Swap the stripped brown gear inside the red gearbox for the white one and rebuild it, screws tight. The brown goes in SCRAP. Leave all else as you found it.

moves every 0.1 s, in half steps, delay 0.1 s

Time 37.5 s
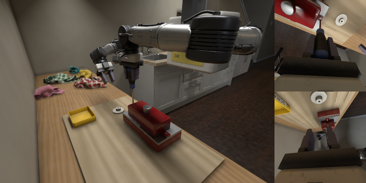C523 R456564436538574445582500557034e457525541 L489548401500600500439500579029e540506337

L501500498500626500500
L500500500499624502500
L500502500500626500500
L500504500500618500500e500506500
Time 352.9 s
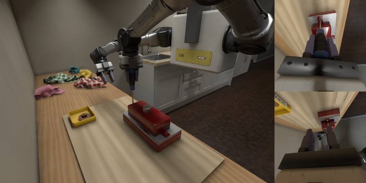C523 R456564436538575445583500556033e463521539 L489550401500600500596500527029e542469349

L502506501500600500500
L502506501500624500500e496536477
L503506499500626500500
L501506498500628500500
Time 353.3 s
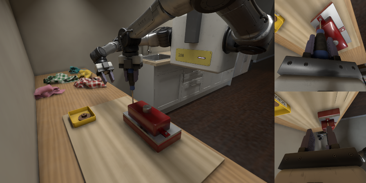C523 R456563436538575445583500556033e463521539 L489550401500600500589500454029e541475345

L501506498501628498500e498534483
L501506498501626498500
L501506498500626500500
L503506499500628500500e497530489
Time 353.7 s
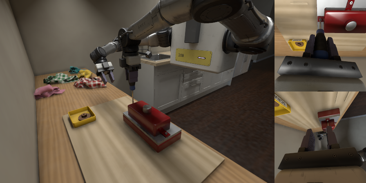C523 R456564436538575445583500556033e463521539 L489550401500600500521500402029e541482342

L501506498500628500500
L501506498500626500500e498524492
L501506498498626499500
L501506498498628499500
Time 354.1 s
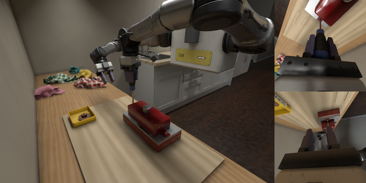C523 R456563436538575445583500556033e463521539 L489550401500600500437500422029e541486340

L501506498500628500500e498524495
L499506497500626500500
L500506500500626500500
L500506500498626499500e497520496
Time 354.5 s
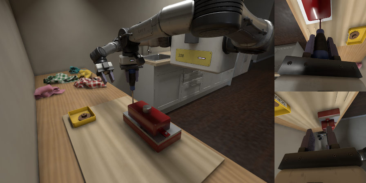C523 R456564436538575445583500556033e463522539 L489550401500600501400500498029e541491339

L500506500500628500500
L501506498500628500500e500514496
L501506498500628500500
L500506500499628502500
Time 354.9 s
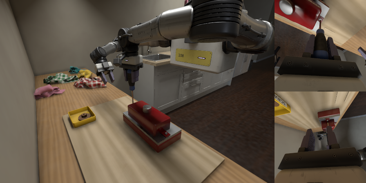C523 R456563436538575445583500556033e463522539 L489550401500600500436500577029e540494338

L500504500500618500500e500516496
L500496500500578500500
L500488500500526500500
L500486500500458500500
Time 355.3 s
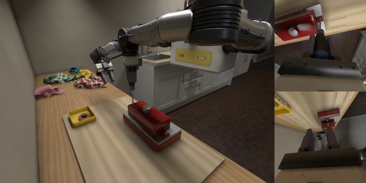C523 R456564436538575445583500556033e463522539 L489550401500600500485500599029e540495338

L499492497500406500500e502486501
L499498497500382500500e501484503
L501498498500376500500
L502500501500376500500e502478505
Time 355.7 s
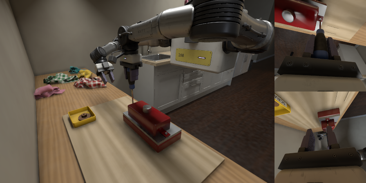C523 R456563436538575445583500556033e463521539 L489548401500600500422500563029e541492338

L500500500500376500500
L500498500500376500500
L500498500500374500500e502480505
L502500501500374500500
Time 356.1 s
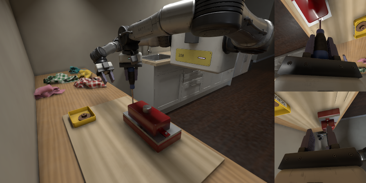C523 R456564436538575445583500556033e463522539 L489548401500600500402500480029e541488339

L500500500500376500500e500476509
L500500500500376500500
L500498500500376500500e501474510
L500500500500374500500
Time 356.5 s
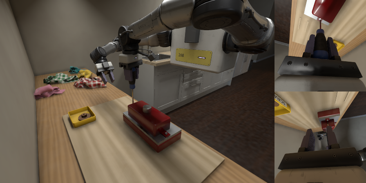C523 R456564436538575445583500556033e463521539 L489549401500600500453500412029e541483341

L500500500500374500500e502472513
L500500500500374500500
L499498502500376500500e501470514
L499498502502376501500
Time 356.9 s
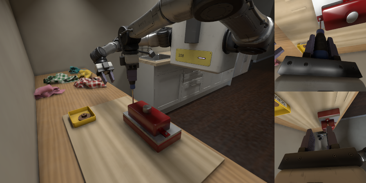C523 R456563436538575445583500556033e463522539 L489549401500600500539500408029e542478343

L500500500500376500500e502468517
L500500500500374500500
L500500500500374500500e503462524
L500502500500376500500
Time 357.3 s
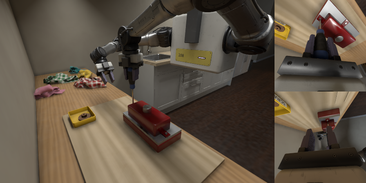C523 R456564436538575445583500556033e463521539 L489549401500600500596500471029e542471347

L500504500500384500500
L500510500500424500500
L500514500
L500510500500494500500
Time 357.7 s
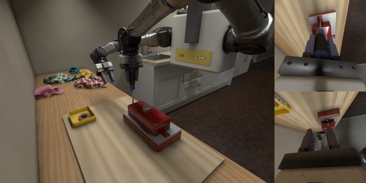C523 R456564436538575445583500556033e463521539 L489550401500600500596500526029e542468350

L500504500500500500500
hold
hold
L500504500500550500500e498510495
L502506501500598500500
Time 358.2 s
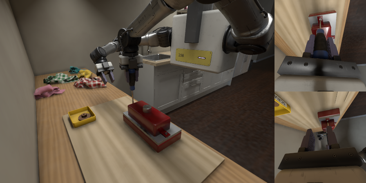C523 R456564436538575445583500556033e463521539 L489550401500600500597500525029e542469350

L502506501500624500500
L502506501500628500500e497538476
L501506498501628498500
L501506498501628498500e497534480
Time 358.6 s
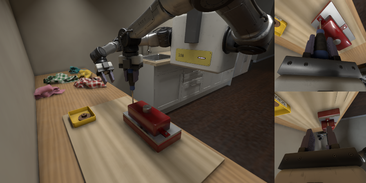C523 R456564436538575445583500556033e463522539 L489550401500600500583500444029e541475345

L501506498500626500500
L503506499500626500500
L501506498500628500500e499530486
L501506498500628500500
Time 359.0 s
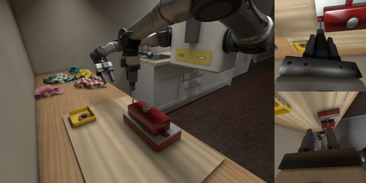C523 R456564436538575445583500556033e463521539 L489550401500600500510500400029e541481342

L501506498500628500500
L501506498500628500500e498528492
L501506498498626499500
L501506498498626499500
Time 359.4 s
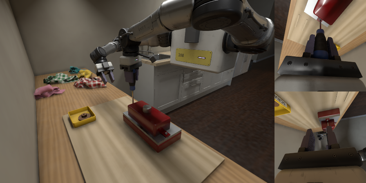C523 R456564436538575445583500556033e463522539 L489551401500600500429500430029e541486340

L501506498500628500500e496526495
L499506497500628500500
L499506497500626500500e497520496
L500506500498626499500
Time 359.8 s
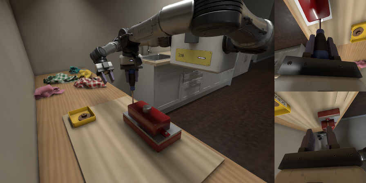C523 R456563436538575445583500556033e463521539 L489551401500600501401500510029e541491339

L500506500497628501500e496520500
L500506500499628502500
L499506497500626500500e500516496
L499504497500620500500
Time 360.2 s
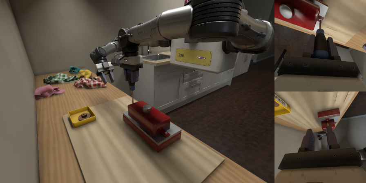C523 R456564436538575445583500556033e463522539 L489551401500600500444500583029e540494338

L500496500500578500500
L500488500499526502500
L501486498499458502500e502486501
L499492497500408500500e504478500
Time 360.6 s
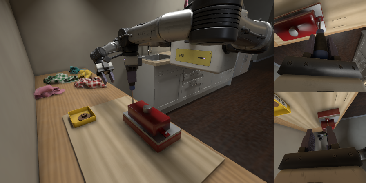C523 R456564436538575445583500556033e463521539 L489549401500600500482500598029e540494338

L500498500500382500500e504478502
L500500500500376500500
L502500501500374500500e500486504
L500498500500376500500
